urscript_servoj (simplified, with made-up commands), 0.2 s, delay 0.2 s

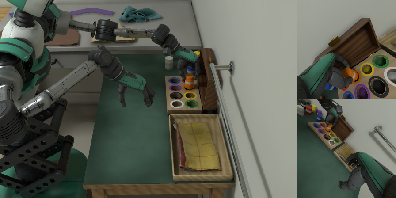R joints 106 80 -74 126 -101 71 -147, 506 -251 162, 0 0 -100, 97 25 0, 63, tips 15 8 124, 21 86 125, 4 86 125, -13 87 122, -27 89 109. L joints 86 13 -58 70 31 -77 45, 724 27 87, 9 0 -100, -100 1 -9, 29, tips 15 -24 124, 23 -67 125, 6 -68 125, -10 -43 56, -22 -42 51. Torso joints 132. Base. Camera 560 -1279 898, -1 82 -58, 100 -1 -2
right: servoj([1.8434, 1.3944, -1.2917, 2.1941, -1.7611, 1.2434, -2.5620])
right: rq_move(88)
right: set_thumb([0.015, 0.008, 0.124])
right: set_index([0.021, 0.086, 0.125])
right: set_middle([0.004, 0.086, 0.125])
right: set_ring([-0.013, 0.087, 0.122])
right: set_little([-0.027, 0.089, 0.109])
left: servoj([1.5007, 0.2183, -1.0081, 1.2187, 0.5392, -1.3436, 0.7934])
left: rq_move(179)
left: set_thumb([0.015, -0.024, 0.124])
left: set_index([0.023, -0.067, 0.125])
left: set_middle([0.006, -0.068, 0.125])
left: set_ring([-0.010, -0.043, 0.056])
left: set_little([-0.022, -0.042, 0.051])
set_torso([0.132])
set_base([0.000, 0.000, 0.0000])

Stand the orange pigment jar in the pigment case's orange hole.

left: servoj([1.4803, 0.2181, -1.0145, 1.2112, 0.5261, -1.3202, 0.7981])
left: rq_move(218)
left: set_thumb([0.016, -0.041, 0.120])
left: set_index([0.022, -0.059, 0.123])
left: set_middle([0.006, -0.059, 0.123])
left: set_ring([-0.010, -0.042, 0.056])
left: set_little([-0.021, -0.041, 0.051])
set_base([0.000, 0.000, 0.0003])
